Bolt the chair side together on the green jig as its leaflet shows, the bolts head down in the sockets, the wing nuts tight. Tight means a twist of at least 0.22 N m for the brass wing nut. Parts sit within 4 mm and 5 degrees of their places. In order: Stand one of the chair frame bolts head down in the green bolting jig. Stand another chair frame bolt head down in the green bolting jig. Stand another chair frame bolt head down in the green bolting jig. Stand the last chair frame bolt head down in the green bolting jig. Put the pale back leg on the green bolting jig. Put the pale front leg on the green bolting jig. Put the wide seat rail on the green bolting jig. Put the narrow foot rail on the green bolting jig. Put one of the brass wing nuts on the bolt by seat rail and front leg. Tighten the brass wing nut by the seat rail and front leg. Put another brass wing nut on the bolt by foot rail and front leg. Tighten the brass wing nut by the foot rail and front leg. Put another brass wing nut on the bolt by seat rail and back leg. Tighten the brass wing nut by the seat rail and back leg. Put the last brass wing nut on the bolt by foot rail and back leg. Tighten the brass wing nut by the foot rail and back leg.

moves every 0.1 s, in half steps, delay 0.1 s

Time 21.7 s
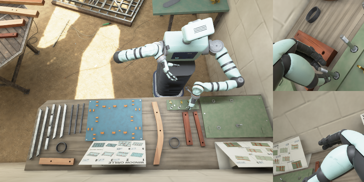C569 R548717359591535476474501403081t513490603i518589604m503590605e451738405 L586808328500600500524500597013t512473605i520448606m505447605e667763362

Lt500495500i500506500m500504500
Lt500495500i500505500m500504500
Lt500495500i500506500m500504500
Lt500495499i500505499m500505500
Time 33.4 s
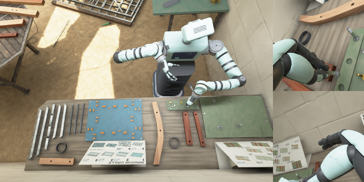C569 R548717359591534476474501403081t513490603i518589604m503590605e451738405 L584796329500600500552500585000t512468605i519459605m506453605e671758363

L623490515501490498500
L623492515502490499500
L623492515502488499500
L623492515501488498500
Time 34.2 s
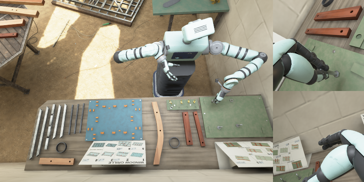C569 R548717359591535476474501403081t513490603i518589604m503590605e451738405 L638793336500600500537500593000t512468605i519459605m506453605e707745403

L621500514501488498500
L619500514501490498500
L605502512500490500500
L588502511500492500500
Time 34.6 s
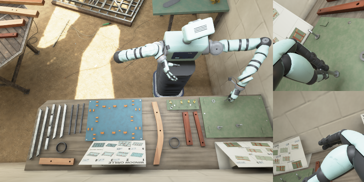C569 R548717359591535476474501403081t513490603i518589604m503590605e451738404 L665794339500600500530500596000t512468605i519459605m506453605e709732423

L564502508501494498500
L540500505501496498500
L519498506
hold
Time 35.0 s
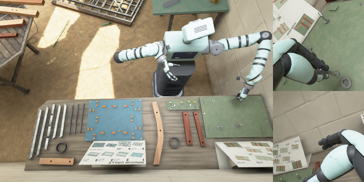C569 R548717359591535476474501403081t513490603i518589604m503590605e451738404 L680795341499600499525501597000t512468605i519459605m506453605e707727430

L499496502
L499496502
L499500502
L500522506502496499500
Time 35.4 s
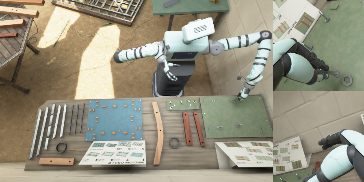C569 R548717359591535476474501403081t513490603i518589604m503590605e451738404 L681795341500600500525500597000t512468605i519459605m506453605e707726430

L502544509503494497500
L501540504
L501524502
L499508504
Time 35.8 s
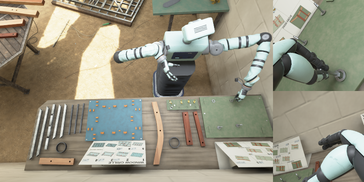C569 R548717359591535476474501403081t513490603i518589604m503590605e451738404 L682803342501600501522498597000t512468605i519459605m506453605e708728428

hold
hold
hold
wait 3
L498498501
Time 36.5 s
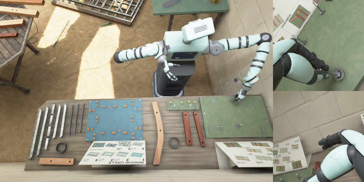C569 R548717359591535476474501403081t513490603i518589604m503590605e451738404 L681804342501600501522499597000t512468605i519459605m506453605e708729428

hold
L499496502500498500500
L499496502
hold
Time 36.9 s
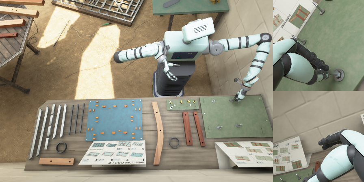C569 R548717359591535476474501403081t513490603i518589604m503590605e451738404 L681804342501600501522499598000t512468605i519459605m506453605e708729427

hold
hold
L499498504500498500500
L499500504
L499500502
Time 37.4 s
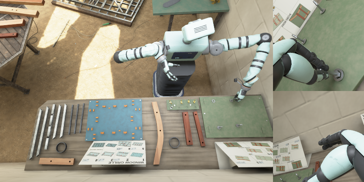C569 R548717359591535476474501403081t513490603i518589604m503590605e451738404 L681804342501600501521498598000t512468605i519459605m506453605e708729427

L499502502
L499504502
L499506502
hold
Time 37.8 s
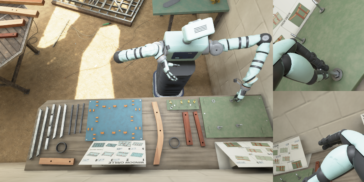C569 R548717359591535476474501403081t513490603i518589604m503590605e451738404 L681805342501600501520498598000t512468605i519459605m506453605e708730427

hold
L499498502
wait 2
Lt501499500i500499501m500501500
Lt500501500i500499500m500501500
Lm500499500
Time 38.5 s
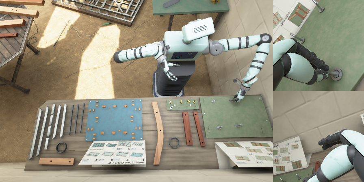C569 R548717359591535476474501403081t513490603i518589604m503590605e451738404 L681806342501600501520498598000t512468605i519459605m506453605e708730427

Lt500502500i500498501m500498500
Lt500502500m500497500
Lt500503500i500497501m500497500
Lt500507500i500488501m500492500
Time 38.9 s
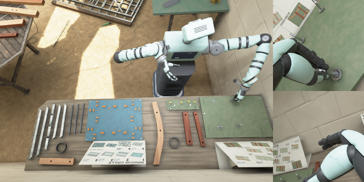C569 R548717359591535476474501403081t513490603i518589604m503590605e451738404 L681806342501600501521498598003t512470605i520457606m506451605e708730427

Lt501505500i500489500m500495500
hold
Li500497499
hold
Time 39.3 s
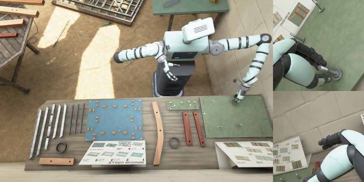C569 R548717359591535476474501403081t513490603i518589604m503590605e451738404 L681806342501600501521498598017t512475605i520447606m506446605e708730427

hold
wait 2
L491482502
L477460500
L447458497
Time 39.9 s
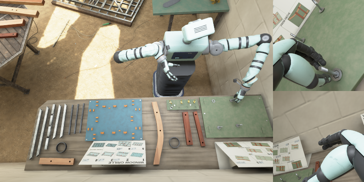C569 R549717359591535476474501403081t513490603i518589604m503590605e451738404 L681805342501600501521498598017t513476605i520446606m506446605e708730427

L406474494
L381486488
L375492487498498501500e503568418
L374492489e487568401
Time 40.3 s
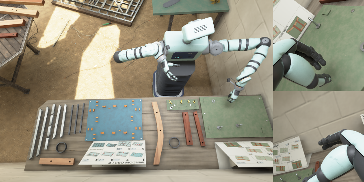C569 R548717359591535476474501403081t513490603i518589604m503590605e451738404 L662799340501600502520498598017t513476605i520446606m506446605e709736420

L374492490e470568387
L376494491500498500500e452560380
L376496489
L374496488
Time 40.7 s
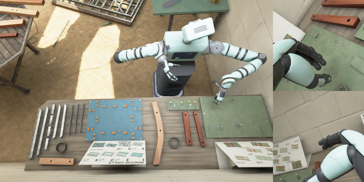C569 R548717359591535476474501403081t513490603i518589604m503590605e451738404 L635798336501600501519499598017t513476605i520446606m506446605e704750396

L376498491
L376498491498498501500
L376498491
L376498491
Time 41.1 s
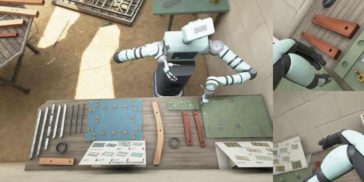C569 R548717359591535476474501403081t513490603i518589604m503590605e451737404 L607798333501600501518499598017t513476605i520446606m506446605e684757371

L376500489
L378502490499498502500
L378502490
L386502490
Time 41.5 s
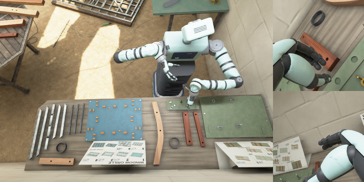C569 R548717359591535476474501403081t513490603i518589604m503590605e451737404 L579799330501600501517499599017t513476605i520446606m506446605e657757358

L400504492497500503500
L423502494
L451500496
L476500497
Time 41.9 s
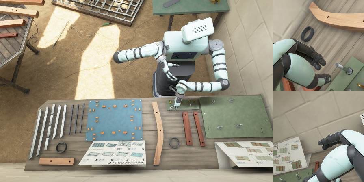C569 R548718359591535476474501403081t513490603i518589604m503590605e451737404 L556800327501600500516500599017t513476605i520446606m506446605e635757355

L494500500
L502498501
hold
hold
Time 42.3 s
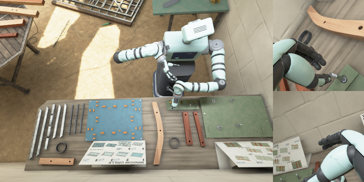C569 R548717359591535476474501403081t513490603i518589604m503590605e451737404 L552800327501600500516500599017t513476605i520446606m506446605e631758355

L501496502
hold
L503496503
hold
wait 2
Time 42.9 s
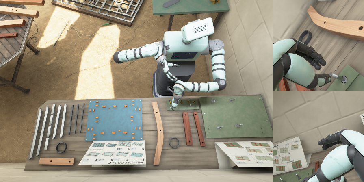C569 R548717359591535476474501403081t513490603i518589604m503590605e451738404 L552800327500600500516500599017t513476605i520446606m506446605e632758355

L503512505500498500500
L504526509
L502524507
L503518503
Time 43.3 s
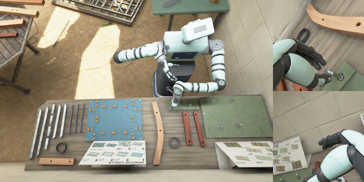C569 R548717359591535476474501403081t513490603i518589604m503590605e451738404 L553804328500600500516500599017t513476605i520446606m506446605e632760355

L504516501
L501512502
L501506502
hold
